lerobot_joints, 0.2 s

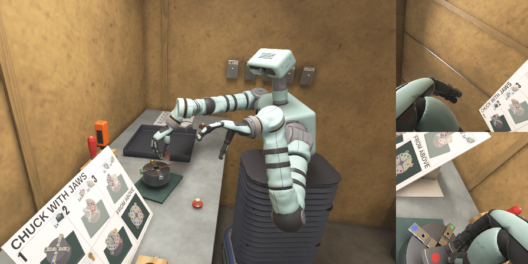R joints 101 8 -51 62 78 -103 84, 596 152 157, -2 -1 -100, 96 28 -3, 4, tips 13 30 105, 18 46 106, 4 48 105. L joints 33 61 43 140 81 -124 68, 439 443 341, 63 32 -71, -69 -18 -70, 81, tips 13 10 103, 18 -89 104, 3 -90 105. Torso joints 158. Base. Camera 531 1086 678, -8 -91 -41, -100 6 6
{"right_j1.pos": 101.5, "right_j2.pos": 7.5, "right_j3.pos": -51.4, "right_j4.pos": 62.3, "right_j5.pos": 77.6, "right_j6.pos": -103.2, "right_j7.pos": 84.2, "right_grip.pos": 5, "right_thumb_x.pos": 13.1, "right_thumb_y.pos": 29.9, "right_thumb_z.pos": 104.7, "right_index_x.pos": 18.0, "right_index_y.pos": 45.7, "right_index_z.pos": 105.8, "right_middle_x.pos": 4.0, "right_middle_y.pos": 47.7, "right_middle_z.pos": 105.4, "left_j1.pos": 32.6, "left_j2.pos": 61.0, "left_j3.pos": 43.2, "left_j4.pos": 140.4, "left_j5.pos": 80.7, "left_j6.pos": -124.3, "left_j7.pos": 68.4, "left_grip.pos": 100, "left_thumb_x.pos": 12.8, "left_thumb_y.pos": 10.4, "left_thumb_z.pos": 103.3, "left_index_x.pos": 17.8, "left_index_y.pos": -89.1, "left_index_z.pos": 104.2, "left_middle_x.pos": 3.5, "left_middle_y.pos": -89.6, "left_middle_z.pos": 105.2, "t1.pos": 157.8, "forward.pos": 0.0, "left.pos": 0.0, "turn_left.pos": 0.0}

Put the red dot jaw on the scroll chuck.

{"right_j1.pos": 99.3, "right_j2.pos": 7.1, "right_j3.pos": -52.6, "right_j4.pos": 62.9, "right_j5.pos": 74.9, "right_j6.pos": -100.9, "right_j7.pos": 84.3, "right_grip.pos": 0, "right_thumb_x.pos": 15.4, "right_thumb_y.pos": 43.1, "right_thumb_z.pos": 100.4, "right_index_x.pos": 17.1, "right_index_y.pos": 36.8, "right_index_z.pos": 102.5, "right_middle_x.pos": 3.3, "right_middle_y.pos": 44.2, "right_middle_z.pos": 103.6, "left_j1.pos": 32.6, "left_j2.pos": 61.0, "left_j3.pos": 43.3, "left_j4.pos": 140.5, "left_j5.pos": 80.8, "left_j6.pos": -124.3, "left_j7.pos": 68.4, "left_grip.pos": 100, "left_thumb_x.pos": 12.7, "left_thumb_y.pos": 10.2, "left_thumb_z.pos": 103.3, "left_index_x.pos": 17.8, "left_index_y.pos": -89.0, "left_index_z.pos": 104.3, "left_middle_x.pos": 3.4, "left_middle_y.pos": -89.4, "left_middle_z.pos": 105.3, "t1.pos": 157.8, "forward.pos": 0.0, "left.pos": 0.0, "turn_left.pos": 0.0}
